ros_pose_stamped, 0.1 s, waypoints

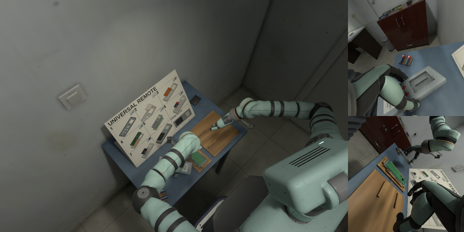R 430 -217 87, 31 2 -95, 32 94 12, 31, tips 13 10 91, 13 69 92, 5 37 62. L 437 67 73, 36 -8 -93, 55 -79 28, 50, tips 13 -7 105, 17 -69 105, 3 -70 105. Base. Camera 165 281 1126, 38 -32 -86, -68 -73 -3
right_pose: {position: {x: 0.4297, y: -0.2174, z: 0.0866}, orientation: {x: 0.172, y: 0.973, z: 0.036, w: 0.152}}
right_gripper: {position: 0.0305}
right_thumb: {thumb_x: 0.0129, thumb_y: 0.0100, thumb_z: 0.0907}
right_index: {index_x: 0.0133, index_y: 0.0691, index_z: 0.0917}
right_middle: {middle_x: 0.0054, middle_y: 0.0370, middle_z: 0.0618}
left_pose: {position: {x: 0.4374, y: 0.0671, z: 0.0727}, orientation: {x: 0.932, y: 0.311, z: 0.160, w: 0.094}}
left_gripper: {position: 0.0502}
left_thumb: {thumb_x: 0.0128, thumb_y: -0.0069, thumb_z: 0.1047}
left_index: {index_x: 0.0174, index_y: -0.0694, index_z: 0.1054}
left_middle: {middle_x: 0.0032, middle_y: -0.0699, middle_z: 0.1051}
base: {forward: 0.0000, left: 0.0000, turn_left: 0.000}

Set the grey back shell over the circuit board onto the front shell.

right_pose: {position: {x: 0.4290, y: -0.2183, z: 0.0868}, orientation: {x: 0.167, y: 0.973, z: 0.037, w: 0.154}}
right_gripper: {position: 0.0300}
right_thumb: {thumb_x: 0.0131, thumb_y: 0.0102, thumb_z: 0.0906}
right_index: {index_x: 0.0133, index_y: 0.0693, index_z: 0.0917}
right_middle: {middle_x: 0.0054, middle_y: 0.0367, middle_z: 0.0612}
left_pose: {position: {x: 0.4369, y: 0.0486, z: 0.0802}, orientation: {x: 0.852, y: 0.489, z: 0.124, w: 0.141}}
left_gripper: {position: 0.0366}
left_thumb: {thumb_x: 0.0147, thumb_y: -0.0358, thumb_z: 0.0996}
left_index: {index_x: 0.0176, index_y: -0.0516, index_z: 0.1024}
left_middle: {middle_x: 0.0034, middle_y: -0.0595, middle_z: 0.1032}
base: {forward: -0.0001, left: -0.0003, turn_left: 0.000}
